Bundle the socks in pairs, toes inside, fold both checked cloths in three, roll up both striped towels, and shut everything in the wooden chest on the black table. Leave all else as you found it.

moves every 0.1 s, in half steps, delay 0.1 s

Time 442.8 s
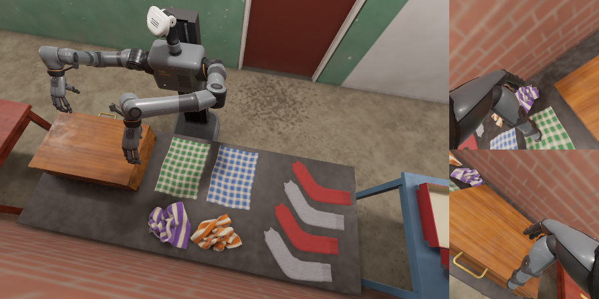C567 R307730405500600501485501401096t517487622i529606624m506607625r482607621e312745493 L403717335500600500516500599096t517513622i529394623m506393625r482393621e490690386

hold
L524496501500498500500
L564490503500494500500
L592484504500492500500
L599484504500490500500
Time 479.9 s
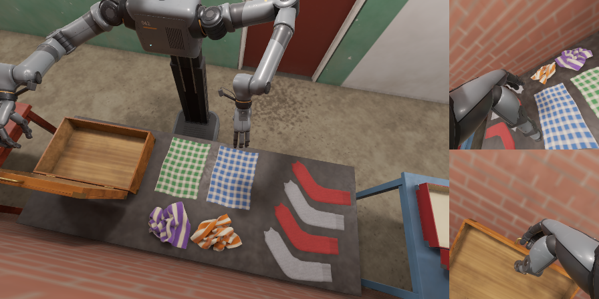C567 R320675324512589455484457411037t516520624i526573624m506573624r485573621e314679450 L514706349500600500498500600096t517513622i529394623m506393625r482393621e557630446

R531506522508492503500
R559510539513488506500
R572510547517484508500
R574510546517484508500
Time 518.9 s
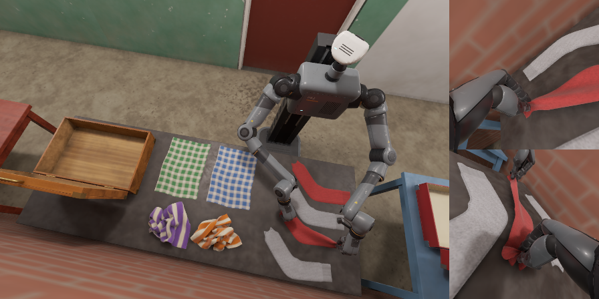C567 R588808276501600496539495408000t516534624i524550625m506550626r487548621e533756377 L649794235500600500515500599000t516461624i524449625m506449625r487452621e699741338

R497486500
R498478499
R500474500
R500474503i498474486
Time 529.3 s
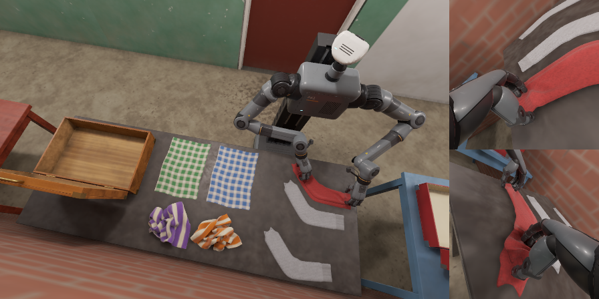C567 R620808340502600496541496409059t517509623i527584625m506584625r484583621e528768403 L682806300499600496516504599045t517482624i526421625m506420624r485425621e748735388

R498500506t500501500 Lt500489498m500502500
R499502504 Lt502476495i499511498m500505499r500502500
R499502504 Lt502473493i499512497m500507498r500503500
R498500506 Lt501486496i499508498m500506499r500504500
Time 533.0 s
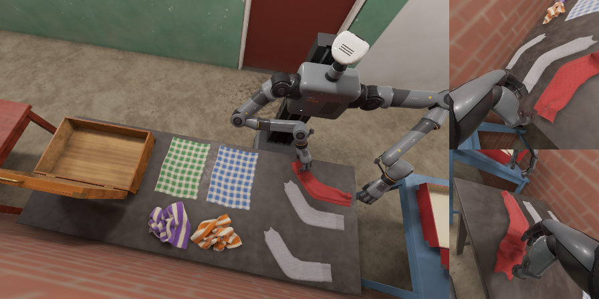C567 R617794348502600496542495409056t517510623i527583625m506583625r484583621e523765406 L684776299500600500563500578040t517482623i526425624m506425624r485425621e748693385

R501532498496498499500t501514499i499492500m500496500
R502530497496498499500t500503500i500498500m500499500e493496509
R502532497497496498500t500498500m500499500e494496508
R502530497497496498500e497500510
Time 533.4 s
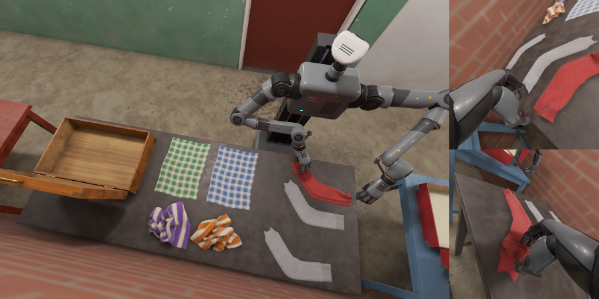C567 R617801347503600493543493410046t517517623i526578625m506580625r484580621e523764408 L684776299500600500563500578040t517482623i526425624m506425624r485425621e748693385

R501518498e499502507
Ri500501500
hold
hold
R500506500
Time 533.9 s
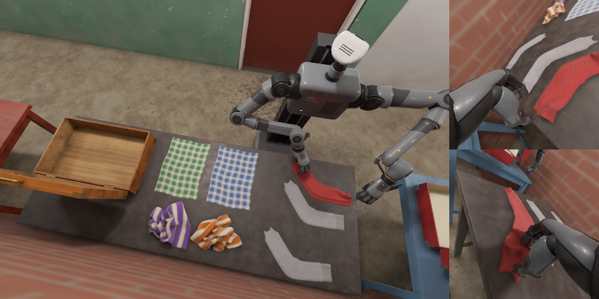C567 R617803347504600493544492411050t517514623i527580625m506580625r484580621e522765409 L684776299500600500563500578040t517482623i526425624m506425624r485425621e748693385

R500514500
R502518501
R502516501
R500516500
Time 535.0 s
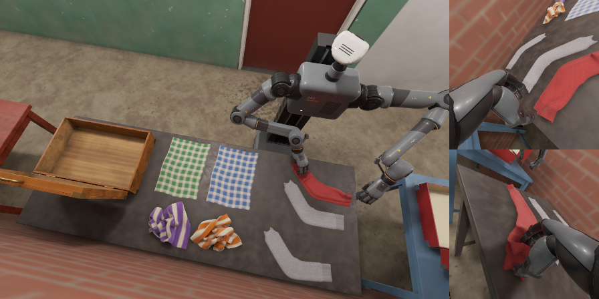C567 R617808347504600493544492411050t517514623i527580625m506580625r484580621e523765410 L684776299500600500563500578040t517482623i526425624m506425624r485425621e748693385

R501504496i500495500m500495500r500495500
R501504496t500504500i500495500m500495500r500495500
R502504494t500504500i500495500m500495500r500495500
R502504494i500495500m500495500r500495500
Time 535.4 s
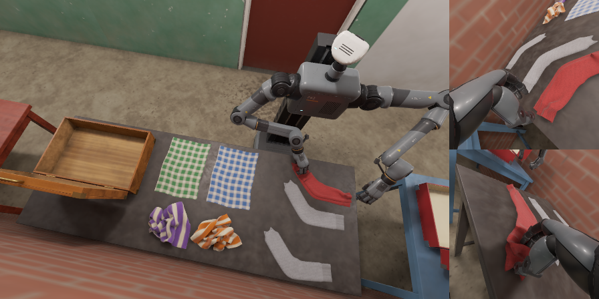C567 R618808346504600493544492411040t516517623i526573625m506574625r485574621e524766409 L684776299500600500563500578040t517482623i526425624m506425624r485425621e748693385

R502504494t501504500i500495500m500495500r500495500
Rt501504500i500495500m500495500r500495500
R499504494t501504500i500495500m500495500r500495500
R501504493t500504500i500495500m500495500r500495500
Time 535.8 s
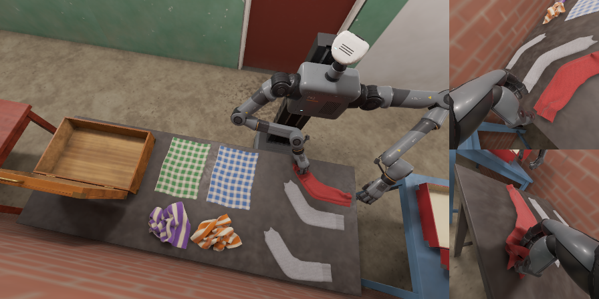C567 R618808345504600493544492411031t517520623i525568625m506568625r486568621e524766409 L684776299500600500563500578040t517482623i526425624m506425624r485425621e748693385

R502502494t500504500i500495500m500495500r500495500
R502502494t500504500i500495500m500495500r500495500
Rt500505500i499495500m500495500r500495500
R501502496t500505500i499494500m500494500r500495500
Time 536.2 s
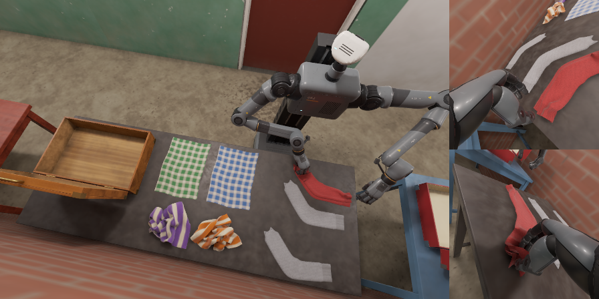C567 R619808344504600493544492411022t517524623i525562625m506562625r486562621e525766408 L684776299500600500563500578040t517482623i526425624m506425624r485425621e748693385

R501502496t500505500i499494500m500494500r500495500 L500500500
R502502494t500505500i499494500m500494500r500495500
Rt500505500i499493499m500494499r500495500
R501504496t500505500i499493499m500494499r500495500
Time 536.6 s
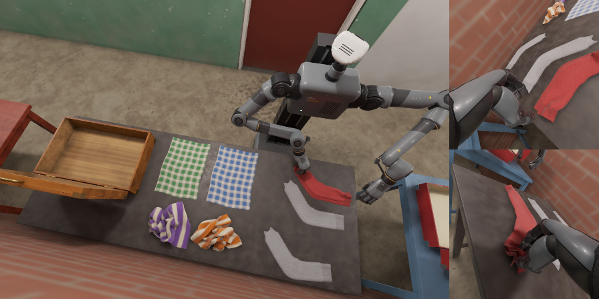C567 R619808343504600492544491411010t517529624i524555625m506556625r487556621e525767407 L684776299500600500563500578040t517482623i526425624m506425624r485425621e748693385

Rt500506500i499494499m500494500r500495500
Rt500507500i500495499m500495500r500495500
Rt500508500m500494500r500495500
Rt501514496i499493497m500496497
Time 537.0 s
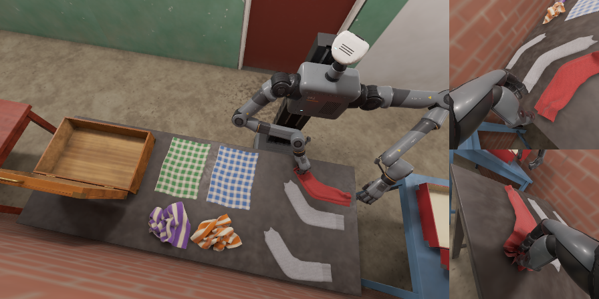C567 R620808342504600492544491411004t517531625i524551625m506552626r487550621e526767407 L684776299500600500563500578040t517482623i526425624m506425624r485425621e748693385

Rt503528489i499484493m500491495
Rt505542479i498475488m500486492
Rt506544476i498473486m500485492
hold
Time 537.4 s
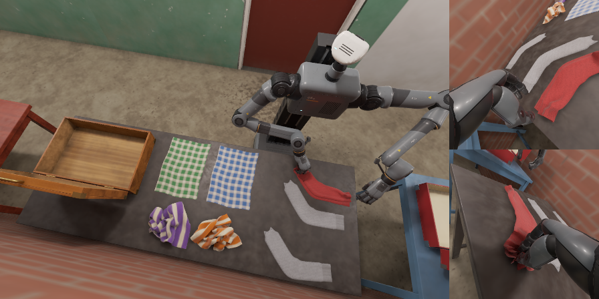C567 R620808343504600492544491411000t517533624i524550625m506550625r487547621e526767407 L684776299500600500563500578040t517482623i526425624m506425624r485425621e748693385

hold
R500492497509500505500t506544476m500485492
R502480494518500509500
R506472489523500510500t507545476
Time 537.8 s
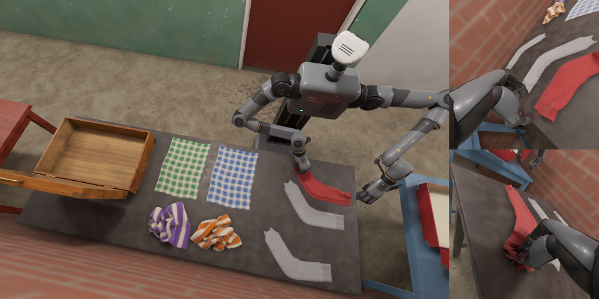C567 R620807342502600497544496410000t517534624i524549625m506550625r487547621e527767403 L684776299500600500563500578040t517482623i526425624m506425624r485425621e748693385

R507470488524500511500
R510470485524500511500
R511472480523500510500e529488434
R511476476523498510500e533486436
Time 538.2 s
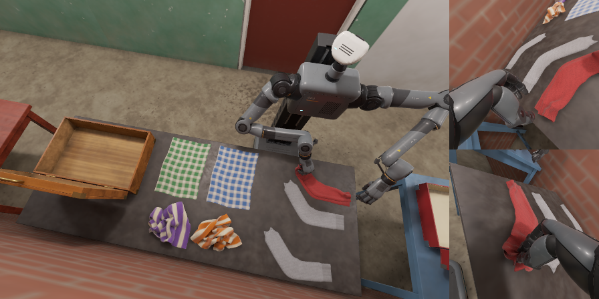C567 R621801340494599514543515411000t517533624i524549624m506550625r487547621e533765390 L684776299500600500563500578040t517482623i526425624m506425624r485425621e748693385

R511480476523498510500
R513484474523500510500
R514486473521500512500
R515490471521500512500
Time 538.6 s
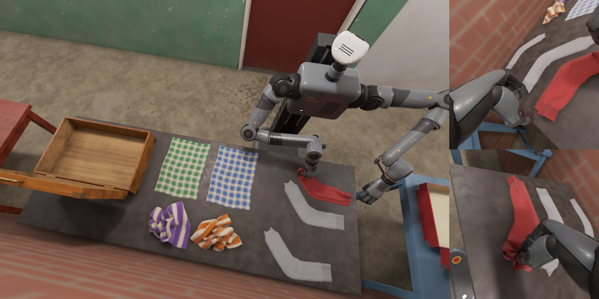C567 R623797335486594530542533415000t516534624i524549624m506550625r487547621e541763378 L684776299500600500563500578040t517482623i526425624m506425624r485425621e748693385

R514496473523500510500
R514502473523500510500
R513506474523498510500m500484491
R511510476523500510500t508544476
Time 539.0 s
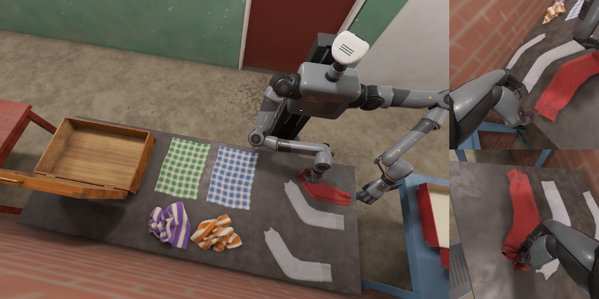C567 R626796329478586545538550422000t515535624i524549624m506551626r487547621e551759369 L684776299500600500563500578040t517482623i526425624m506425624r485425621e748693385

R511514480521500509500
R510518485520500511500
R510522487520498511500e534476471
R507526491523498510500e528466468
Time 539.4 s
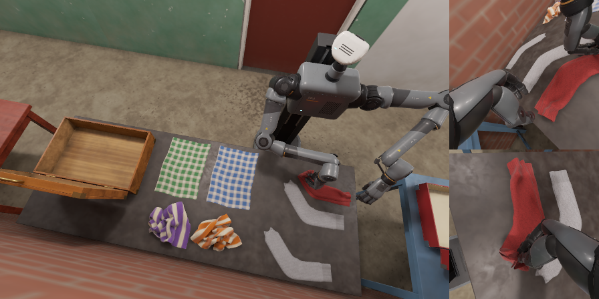C567 R628799326471576558534565432000t514536624i524549624m506551626r487547621e560756363 L684776299500600500563500578040t517482623i526425624m506425624r485425621e748693385

R503524492521500509500e524466470
R502516497511500506500e514480483
R500506500503500502500
R499500502
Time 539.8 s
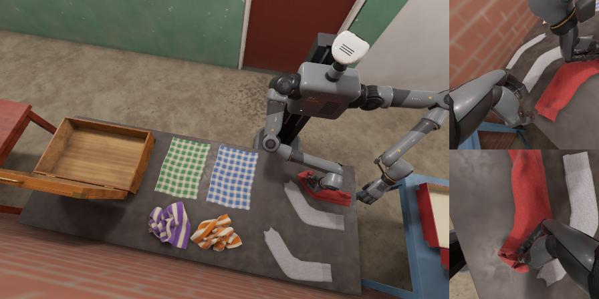C567 R629803325467567567530575440000t514536624i524549624m506551626r487547621e563751359 L685776299500600500563500578040t517482623i526425624m506425624r485425621e748693385

hold
R501500498
R503502492497500498500
R507502488495500496500e496488492
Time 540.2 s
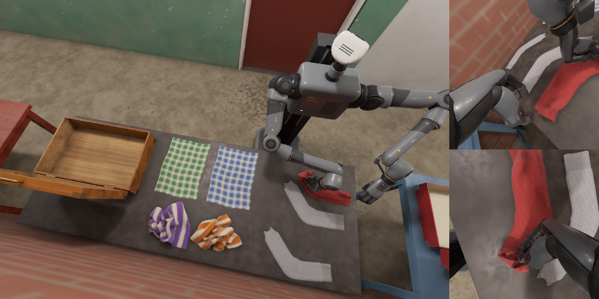C567 R629803324467567567530574440000t514536624i524549624m506551626r487547621e563751359 L684776299500600500563500578040t517482623i526425624m506425624r485425621e748693385

R507502485494500498500e496482489
R507502485492500497500e497484490
R504504488491500495500
R505504491489500494500
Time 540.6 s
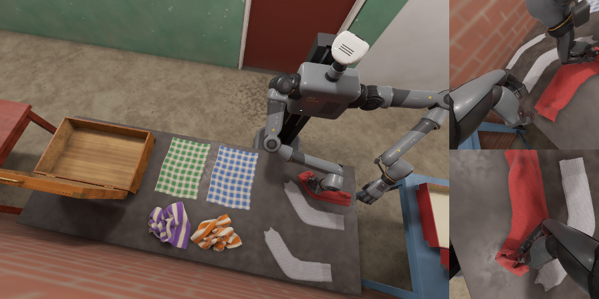C567 R630803321469571563532571437000t514536624i524549624m506551626r487547621e562748357 L684776299500600500563500578040t517482623i526425624m506425624r485425621e748693385

R505506491489502494500
R503506492491502495500
R502504494494500498500
R501502498
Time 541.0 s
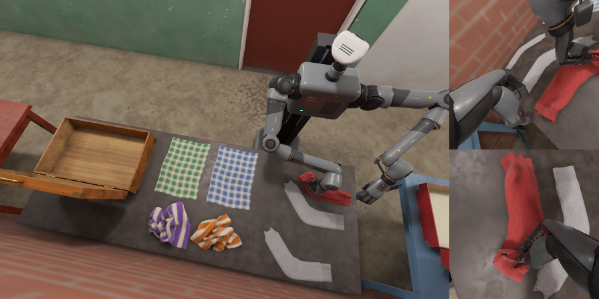C567 R631805319472576558534565432000t514536624i524549624m506551626r487547621e561749358 L684776299500600500563500578040t517482623i526425624m506425624r485425621e748693385

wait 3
Rt508542478r500501500
Rt506532485i499485492m500491493r500505500
Rt504509496i500503499m500506499r499515501
Rt503493500i502516501m500517501r498517500
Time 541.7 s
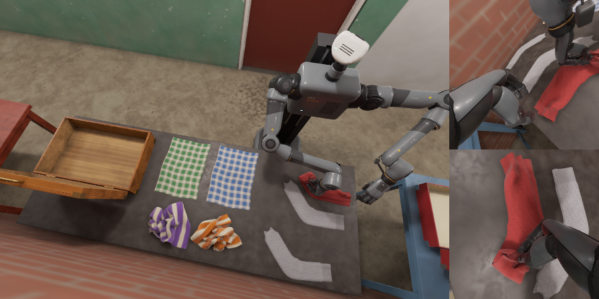C567 R631805319472576558534565431000t514536624i524550625m506552626r487550621e561749358 L684776299500600500563500578040t517482623i526425624m506425624r485425621e748693385

Rt503489500i502519501m500514499r499512500
Rt502486501i502517499m500512498r499508499
Rt500493500i501507499m500508497
Rt500498500i500501499m500508499
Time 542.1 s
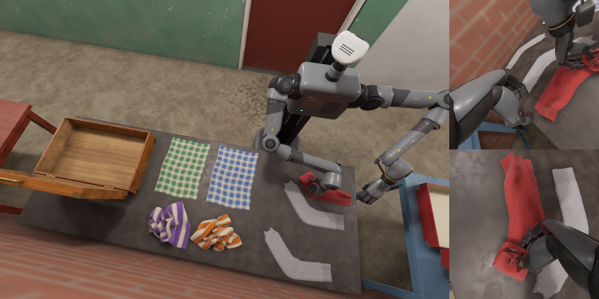C567 R631805319472576558534564431024t517526623i525568624m506565624r486565621e561749358 L684776299500600500563500578040t517482623i526425624m506425624r485425621e748693385

hold
Rt500501500
Ri500499501m500505502
hold
Rm500505503
Rm500504503
hold
R502500494500500500500m500504502
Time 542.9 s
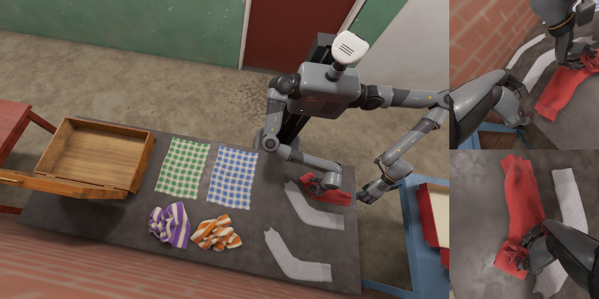C567 R631805319472577558534564431025t517526623i525567625m506568624r486567621e561749358 L684776299500600500563500578040t517482623i526425624m506425624r485425621e748693385

R503494490498500499500
R506490487
R507488485498500499500m500502501
R507488488497500498500m500499500
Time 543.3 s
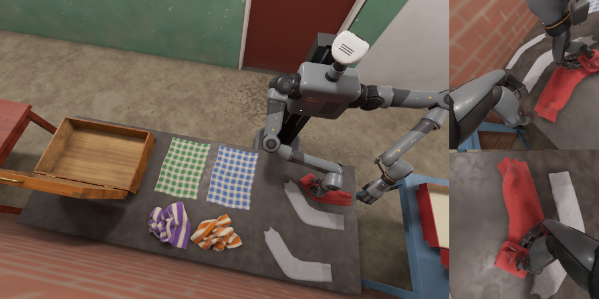C567 R633803316472578557534563430027t517526623i525567625m506571626r486567621e562747357 L684776299500600500563500578040t517482623i526425624m506425624r485425621e748693385

R506486489494500498500m500496499
R502478494487500494500
R497468500479500491500m500497499
R494464508476500489500
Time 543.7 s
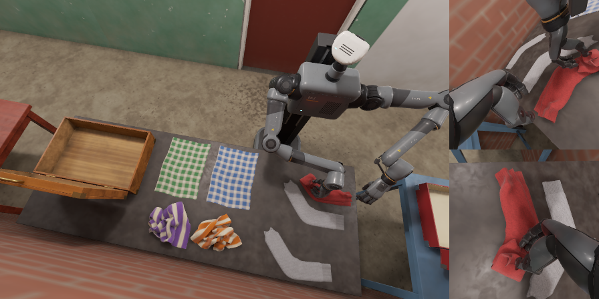C567 R633798315476584549537555425025t517526623i525567625m506568625r486567621e559747357 L685776299500600500563500578040t517482623i526425624m506425624r485425621e748693385

R494464508474500487500
R495466506476500489500
R497468508476500489500
R492476517474502487500
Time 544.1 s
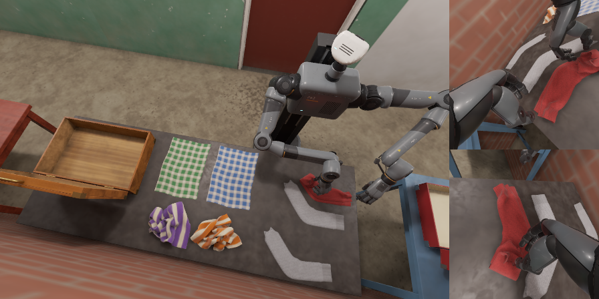C567 R633791316484593532541536416025t517526623i525567625m506567625r486567621e550749361 L684776299500600500563500578040t517482623i526425624m506425624r485425621e748693385

R487486526473502486500
R485492529473500486500
R485492529474500487500
R485494529474500487500e452512541
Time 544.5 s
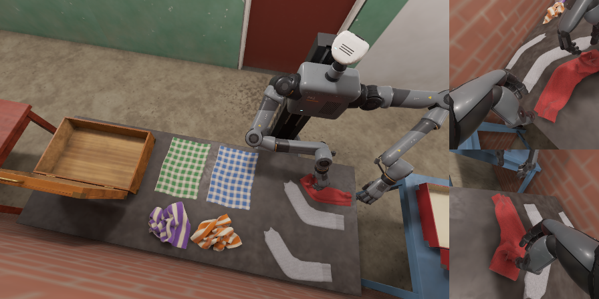C567 R630789321494599512544514411025t517526623i525567625m506567625r486567621e539753369 L684776299500600500563500578040t517482623i526425624m506425624r485425621e748693385

R487494526474500487500
R492496517483500492500
hold
hold
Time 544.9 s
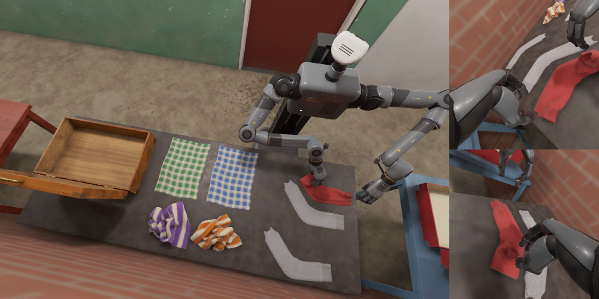C567 R629788324501600500544499410025t517526623i525567625m506567625r486567621e533754375 L684776299500600500563500578040t517482623i526425624m506425624r485425621e748693385

hold
hold
R495518506497496500500t499497500i500503500m500503500r500503500
R490538513494494498500t499496500i500504500m500504500r500504500
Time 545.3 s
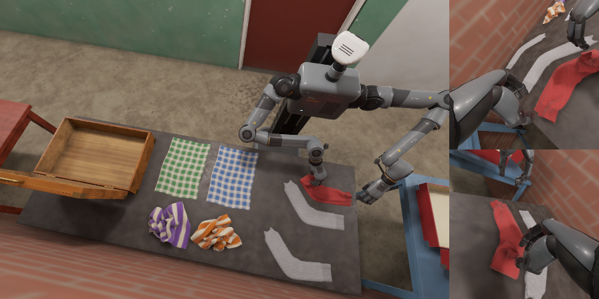C567 R629789324500600499545499411026t517526623i525568625m506568625r486568621e532755376 L684776299500600500563500578040t517482623i526425624m506425624r485425621e748693385

R488548516494494495500
R489548514494492495500t500498500
R489548514492492497500
R490544513492494497500
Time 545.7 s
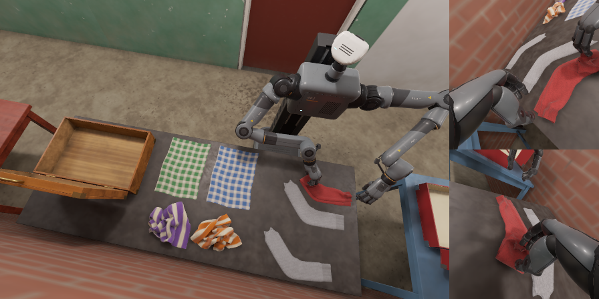C567 R626800327503600494550493414032t517522623i526571625m506571625r485571621e528758384 L684776299500600500563500578040t517482623i526425624m506425624r485425621e748693385

R494526508497496498500
R498510503
hold
hold
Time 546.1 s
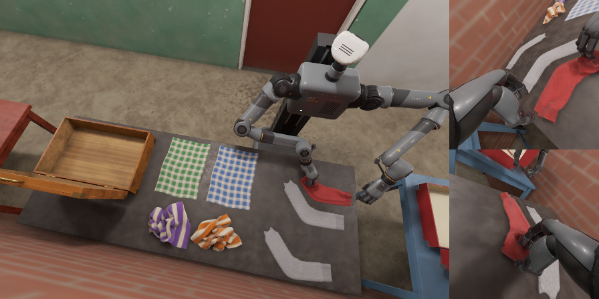C567 R625803328505600493552492415032t517522623i526571625m506571625r485571621e527759387 L684776299500600500563500578040t517482623i526425624m506425624r485425621e748693385

R500506500
R500514500
R500518500
R500516500
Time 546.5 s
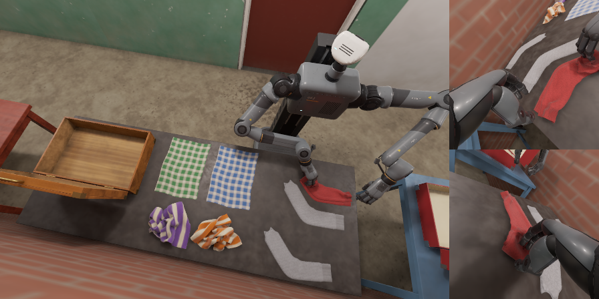C567 R625805328505600493552492415032t517522623i526571625m506571625r485571621e527759387 L684776299500600500563500578040t517482623i526425624m506425624r485425621e748693385

R500516500
R500518500
Re500498500
hold
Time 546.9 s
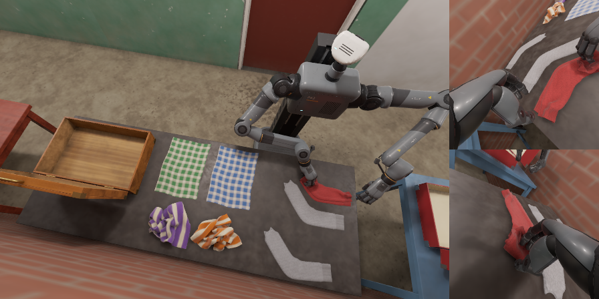C567 R626807328505600492552491415032t517522623i526570625m506571624r485571621e527760388 L684776299500600500563500578040t517482623i526425624m506425624r485425621e748693385

R497510500502500501500i500501500
hold
R499510502m500501501
hold
Ri500501500
Rt500505500i500495500m500496501r500496500
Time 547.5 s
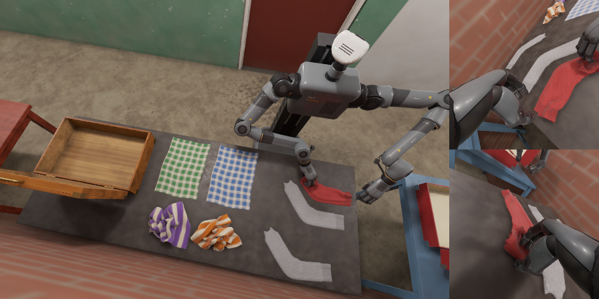C567 R626807328505600492552490415032t517522623i526571625m506570624r485571621e527760388 L684776299500600500563500578040t517482623i526425624m506425624r485425621e748693385

R498510499
R500510497r500496500
R500510497t500504500i499494500m500496500r500496500
R498510499m500496500r500496500
